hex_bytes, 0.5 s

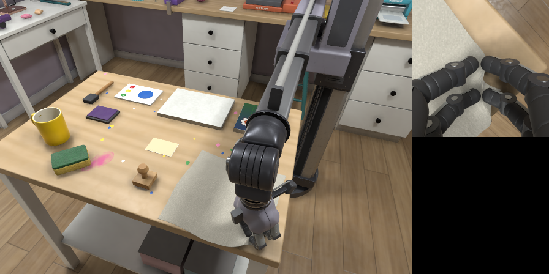R 123 562 317, 17 98 9, 45 0 -90, 1, tips 18 -9 147, 18 9 147, -18 9 145, -18 -8 145. Camera 1340, 1 66 75, 100 -1 0

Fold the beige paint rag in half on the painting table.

82D7DE7A578A9A1807FFF8008277FC8007CF7F680080F8028008087F4
